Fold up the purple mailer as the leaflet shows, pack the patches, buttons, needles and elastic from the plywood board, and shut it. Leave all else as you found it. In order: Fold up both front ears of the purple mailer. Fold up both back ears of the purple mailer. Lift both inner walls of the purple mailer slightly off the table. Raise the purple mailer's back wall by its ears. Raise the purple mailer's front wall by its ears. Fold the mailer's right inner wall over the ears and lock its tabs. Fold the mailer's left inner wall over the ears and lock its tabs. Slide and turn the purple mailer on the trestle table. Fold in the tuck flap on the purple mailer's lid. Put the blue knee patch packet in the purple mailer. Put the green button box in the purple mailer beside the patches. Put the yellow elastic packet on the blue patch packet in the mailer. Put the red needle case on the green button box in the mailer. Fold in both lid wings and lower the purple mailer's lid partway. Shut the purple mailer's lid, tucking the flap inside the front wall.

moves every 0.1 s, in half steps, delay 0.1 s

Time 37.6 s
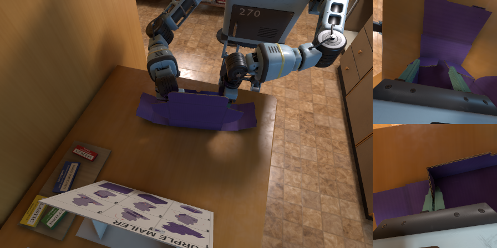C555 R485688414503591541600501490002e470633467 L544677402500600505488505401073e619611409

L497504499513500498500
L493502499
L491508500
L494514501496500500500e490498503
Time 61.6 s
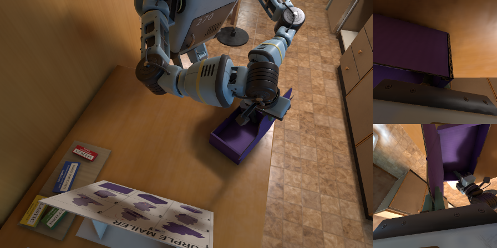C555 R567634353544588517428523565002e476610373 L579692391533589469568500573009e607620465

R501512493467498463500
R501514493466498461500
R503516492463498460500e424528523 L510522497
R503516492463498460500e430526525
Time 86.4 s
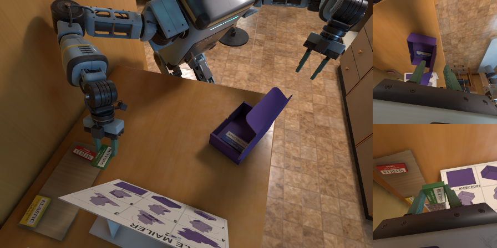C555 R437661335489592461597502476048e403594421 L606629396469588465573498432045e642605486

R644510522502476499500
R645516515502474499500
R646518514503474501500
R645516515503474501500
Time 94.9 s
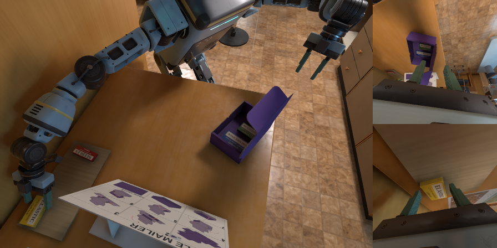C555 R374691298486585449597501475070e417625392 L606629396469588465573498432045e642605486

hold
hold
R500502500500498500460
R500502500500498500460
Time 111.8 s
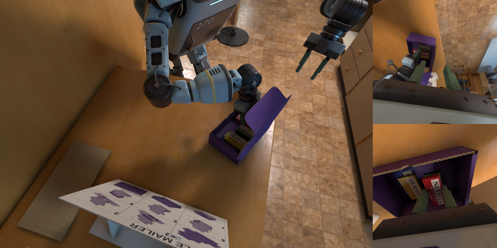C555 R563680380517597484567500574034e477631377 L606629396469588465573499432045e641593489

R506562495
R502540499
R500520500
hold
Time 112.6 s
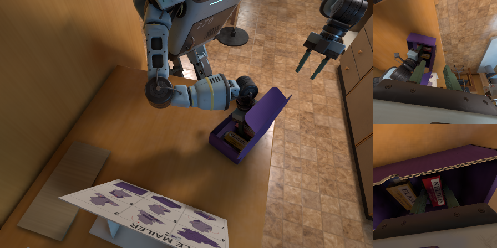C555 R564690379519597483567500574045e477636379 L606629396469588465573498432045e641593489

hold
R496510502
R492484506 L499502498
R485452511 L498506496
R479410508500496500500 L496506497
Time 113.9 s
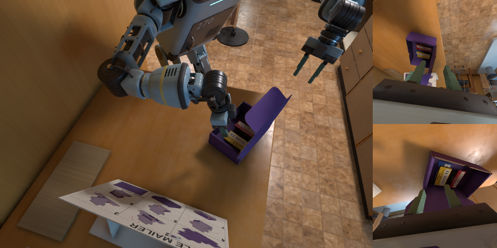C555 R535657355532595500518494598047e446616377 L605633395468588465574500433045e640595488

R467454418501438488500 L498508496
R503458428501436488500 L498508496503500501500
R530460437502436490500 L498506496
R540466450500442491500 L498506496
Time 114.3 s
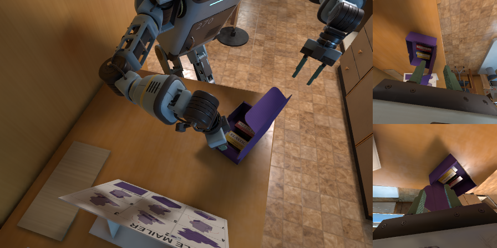C555 R530647338536592518471492596047e448613376 L604634394468588466574501433045e639596487

R541470456500448491500 L499506498
R537476462499456494500 L497506499
R531480472498466496500 L497504499501500502500
R524486480499474498500 L499504498
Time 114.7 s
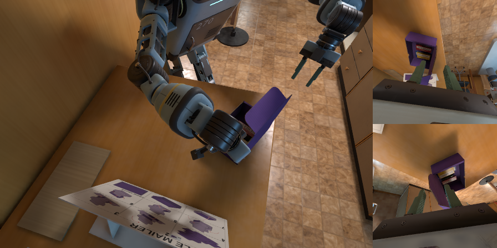C555 R538641329533589532439494579047e472609371 L604635393468588466574501433045e639597486

R520490482499478498500 L499502498
R518488482498480496500 L497502499
R512490488499486498500
R505496496
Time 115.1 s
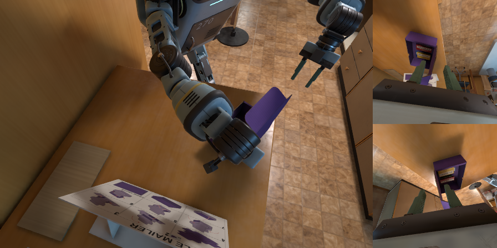C555 R542638325530588537427496568047e489601372 L604636393467588467574502433045e639597486

R502500499498498501500
L499500498
hold
R500502500500500500497
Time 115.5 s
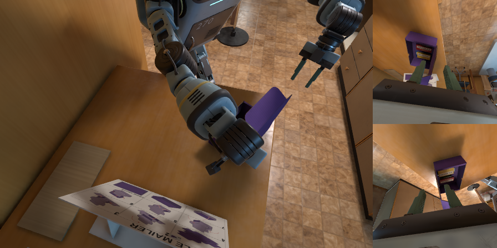C555 R542638325529588537425496566047e493599373 L603636393467588467574502433045e639597486

R500518504500502500500 L495516494500498500500
R500538513500506500500 L484536485
R502552519500506500500 L476552478
R508556521500504500500e462540498 L478556477500498500500e484522481
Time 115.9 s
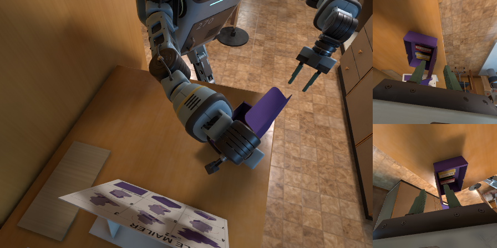C555 R543644327529588536427496568044e488603372 L601641391467588466574502433045e637599484

R514550520 L482552480e485518483
R516544519 L483546484
R511530513 L488532488
hold
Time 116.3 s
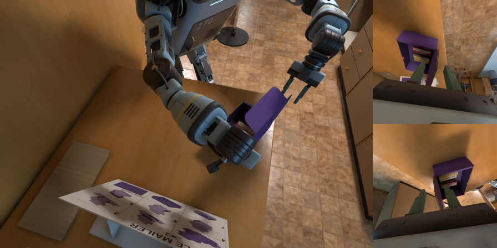C555 R545654331530588536428496569044e482611372 L597652387467588466575502434045e634604480

hold
R500500500
R500500500500500500460 L501500502500500500460
R500500500500500500460 L500500500500500500460
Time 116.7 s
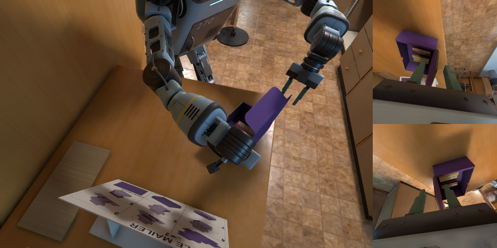C555 R545655331530588536428496569044e482612372 L597652386467588466575502434044e633605480

R500500500500500500460 L500500500500500500463
R500500500500500500473
hold
hold
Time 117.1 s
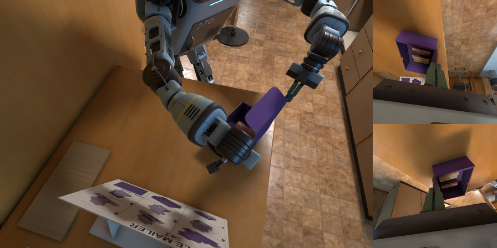C555 R545655331530588536428496569002e482612372 L597652386467588466575502434003e633605480

hold
R495502504496510497500 L495502504496494495500
R488502512491520491500 L491502509490488489500
R483504519489526487500 L486504513487484486500
R484504521492530488500 L485504514489476490500
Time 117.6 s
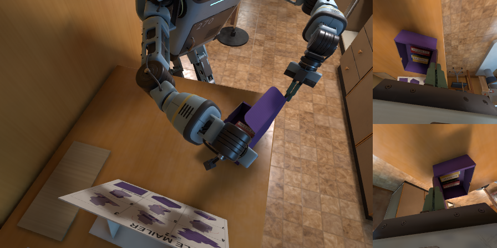C555 R544655332535588530433501574002e473615372 L596652387472588462578497437002e635604481

R489504519497538493500 L485504511492466497500
R493504519501544497500 L485504510496456502500
R493504519504550498500 L483504506495450504500
R492504521504552498500e440494518 L480506505495446503500e488490484
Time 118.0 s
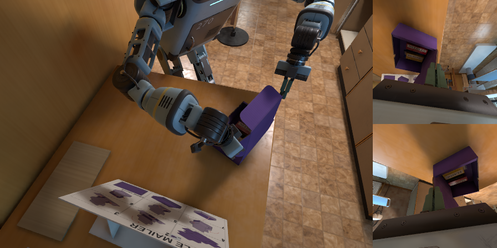C555 R541655336548587515456508590002e455619375 L593652390486586451590491458002e637602484

R492504521503554496500e444492518 L476506505495444503500
R495504522503556496500e450492517 L475506503495442503500
R497504521503558496500e460492514 L473506500495440503500
R498506523502558495500 L472508498492440502500
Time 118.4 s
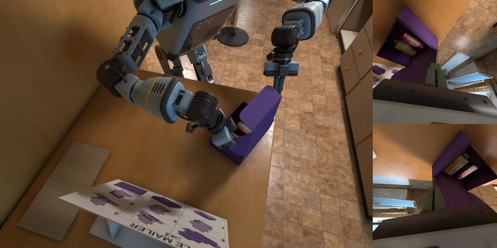C555 R540655341554584496496508600002e443618379 L588653391507584446600492499002e634600480

R500506522501558493500 L474508497492442502500
R501506521503556492500 L476508496490442503500
R503506521503554492500 L477508493490444503500
R504506518503552492500 L479510492489448501500e440514458
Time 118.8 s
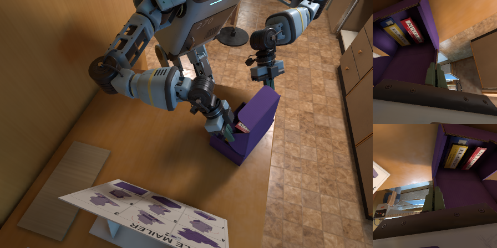C555 R541656347553581474538505592002e437618381 L582654391530580448590494543002e623603470

R504506518500548491500 L481510493489452501500e443512463
R505506515500546491500 L483510493489454501500e446516470
R506506513502542490500 L486510493490458503500e450518475
R500512509497530488500 L484514499486468498500e460516481
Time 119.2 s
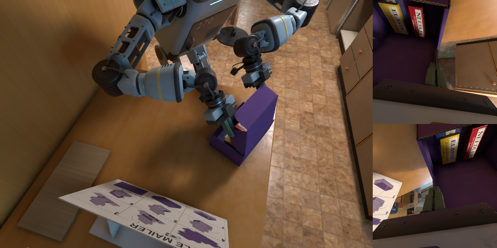C555 R542657351547577456568500573002e439621382 L578655389548575455569500573002e611606462

R487522511483516479500 L483524510477484484500
R477530513475506474500 L482532518473494475500
R477534513472504474500 L483536519472498474500
R481536511471502476500 L484538519474500473500
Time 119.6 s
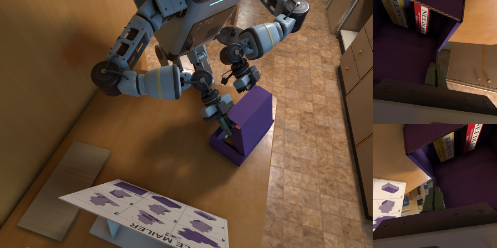C555 R540661355553562443576494564002e434625386 L574658390562561451559505581002e603609458

R481536507470498479500 L489538519477504471500
R481532502471492485500 L493536519485508474500e473518495
R484526499473486495500 L499528516495514476500
R487520495481486502500 L502522514502514481500
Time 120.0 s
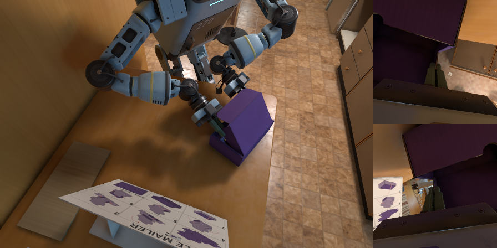C555 R537667357566536434572494569002e426628393 L571665393571534438564505576002e596614457

hold
R496506497500500504500
hold
hold
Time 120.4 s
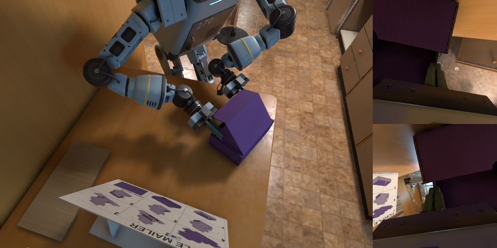C555 R535669357571530436567501574002e423628394 L571667395569528433569500572002e596614456

R498504496502502504515
hold
hold
hold
R495496507
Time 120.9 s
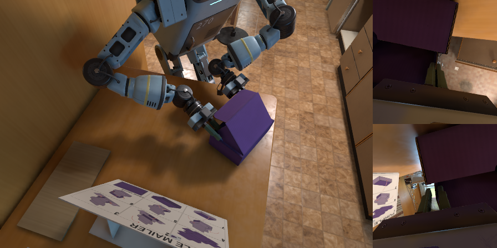C555 R535670357570531436567502574017e423628394 L571667395569527433569500572002e596614456

R478488519
R466478523500496504500
R466470512501484515500
R471470499501474526500
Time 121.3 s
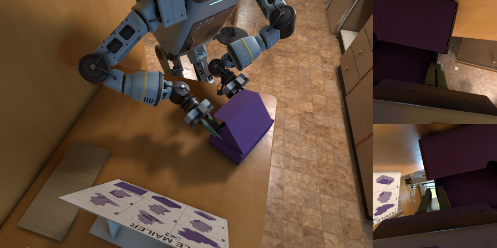C555 R531667360570532436566502575017e420622395 L571667395569527433569500572002e596614456

R479474488500474527500
R486480485499476525500
R490482483500476524500
R490482485500478524500
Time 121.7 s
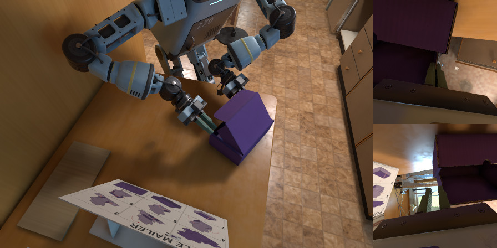C555 R526662358574545450550514586017e415606395 L571667395569527433569500572002e596614456

R490482485501480521500
R491484486501482520500
R489486487500482518500
R489486487501480520500
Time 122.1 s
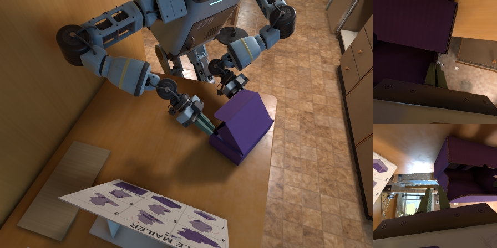C555 R524658355572557461533521592017e414600396 L571667395569527433569500572002e596614456

R489482485500478522500
R489482485500476524500
R486482485501474526500
R484478481501470530500
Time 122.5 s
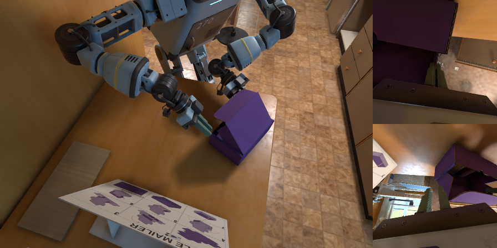C555 R521654352567568472515525596017e414600396 L571667395569527433569500572002e596614456

R482472480501466535500
R486478485500474527500
R495492494499488512500
hold
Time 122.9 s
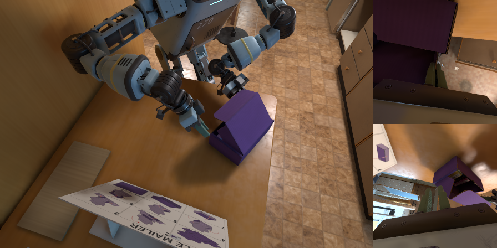C555 R517649347555582485488526596017e419606392 L571667395569527433569500572002e596614456

hold
hold
hold
R520498519502488513540e524522482
R543494539501476526540e560544458
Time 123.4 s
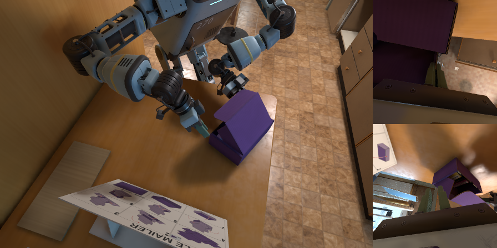C555 R517649348554583486486525596017e419606391 L571667395569527433569500572002e596614456

R564490551499466536540e599560442
R574490562500458542540e629556436
R578486565499456545529
R578486565498456547500
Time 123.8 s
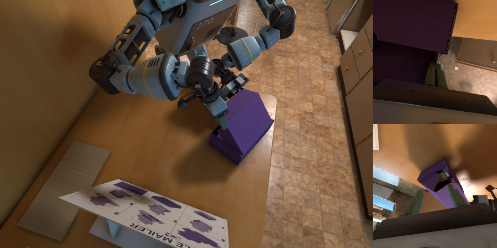C555 R531647360531595498454517587069e438617381 L571667395570528434569499572002e596614456

R573492560499458545500e646480461
R566506555499462540500e620456474
R541532534499476525500e565462487
R515556513501490511500e519492498
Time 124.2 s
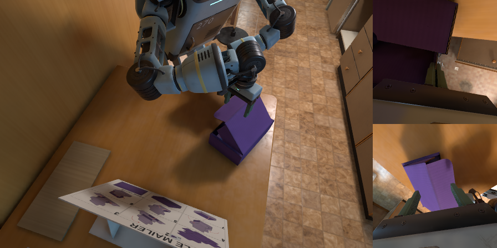C555 R546647372501600501428500569076e469614372 L571667395570528434569499572002e596614456

R502554499e496510502
R501540497
R502520499
hold
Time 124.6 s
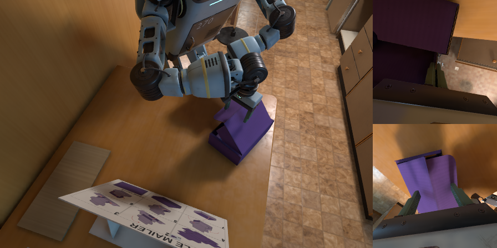C555 R547657373498600501426498568076e472614372 L571667395569527433569499572002e595614456

hold
L503504501
L503504501504498503515
hold
hold
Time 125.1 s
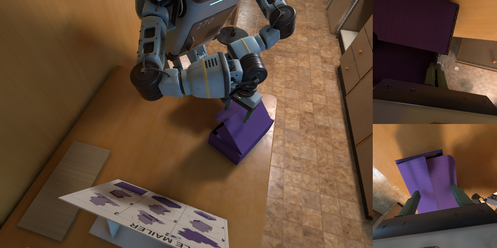C555 R547657373498600501426498568076e471615372 L571667395569528434569499572011e596614456

hold
L497500504
L483492515e499514503
L470482530503500501500e500518504
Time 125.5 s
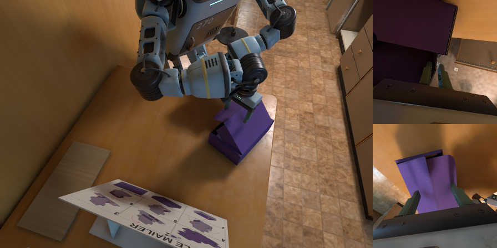C555 R547657373498600501426498568076e471615372 L571667396570529434569499573017e596615457

L484468541510498511500e520490506
L509454547519498522500e552462511
L534438548532498534500e587440525
R502506499 L554432554540498541500e606408540
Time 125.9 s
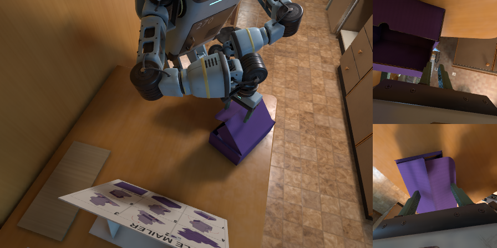C555 R547657373498600502426498568076e472614372 L569660405566544439569499573017e601613458

R503506496 L567438561541498545500e611382560
R505510496 L570450573541498545500e609394581
R505514496 L573468583540498543500e613440601
R506516495 L572482585537498540500e606482611
